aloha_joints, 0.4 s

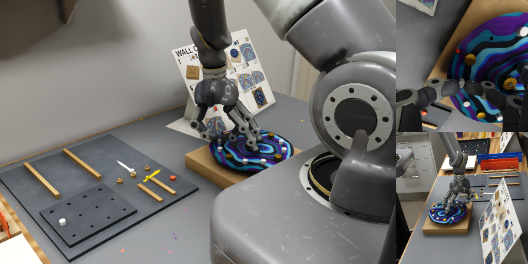R joints -6 46 -34 105 17 48 90, 545 -202 74, -8 -6 -100, -82 -56 10, 5, tips 0 -16 158, 30 100 174, 0 13 160, -30 100 174. Torso joints 797. Base. Camera -107 379 529, 71 -55 -44, -62 -79 -1
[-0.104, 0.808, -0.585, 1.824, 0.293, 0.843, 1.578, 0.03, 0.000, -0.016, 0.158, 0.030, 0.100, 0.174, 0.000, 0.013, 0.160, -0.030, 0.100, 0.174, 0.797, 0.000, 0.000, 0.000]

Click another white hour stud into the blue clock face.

[-0.098, 0.806, -0.579, 1.828, 0.300, 0.837, 1.573, 0.04, 0.000, -0.017, 0.158, 0.030, 0.101, 0.173, 0.000, 0.014, 0.160, -0.030, 0.101, 0.173, 0.797, 0.000, 0.000, 0.000]
